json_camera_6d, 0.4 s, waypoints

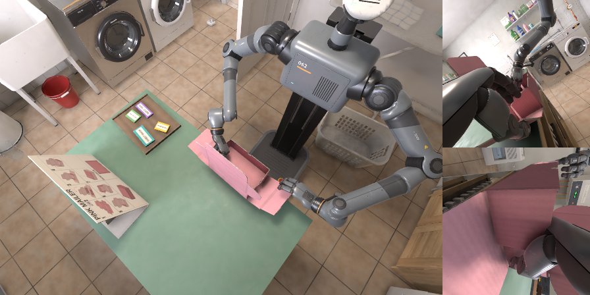R -30 64 1187, -48 79 39, 74 60 -30, 0, tips 14 38 122, 24 52 125, 6 52 124, -13 52 120. L 294 175 1043, -39 4 92, 67 70 25, 47, tips 17 -14 124, 26 -78 125, 6 -78 124, -15 -78 121. Base. Camera 1124, -1 -42 -91
{"right": {"position": [-0.030, 0.064, 1.187], "rotation": [0.468, -0.153, 0.870, 0.744, 0.600, -0.295], "gripper": 0.000, "thumb": [0.014, 0.038, 0.122], "index": [0.024, 0.052, 0.125], "middle": [0.006, 0.052, 0.124], "ring": [-0.013, 0.052, 0.120]}, "left": {"position": [0.294, 0.175, 1.043], "rotation": [0.633, -0.715, 0.295, 0.671, 0.698, 0.251], "gripper": 0.047, "thumb": [0.017, -0.014, 0.124], "index": [0.026, -0.078, 0.125], "middle": [0.006, -0.078, 0.124], "ring": [-0.015, -0.078, 0.121]}, "base": [0.000, 0.000, 0.000]}

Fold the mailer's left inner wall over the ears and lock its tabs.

{"right": {"position": [-0.030, 0.067, 1.199], "rotation": [0.459, -0.147, 0.876, 0.745, 0.601, -0.290], "gripper": 0.000, "thumb": [0.021, 0.066, 0.110], "index": [0.022, 0.034, 0.117], "middle": [0.006, 0.046, 0.121], "ring": [-0.013, 0.051, 0.120]}, "left": {"position": [0.241, 0.110, 1.017], "rotation": [0.631, -0.713, 0.304, 0.720, 0.685, 0.113], "gripper": 0.045, "thumb": [0.017, -0.016, 0.124], "index": [0.027, -0.078, 0.125], "middle": [0.006, -0.078, 0.124], "ring": [-0.015, -0.078, 0.121]}, "base": [0.000, 0.000, 0.000]}
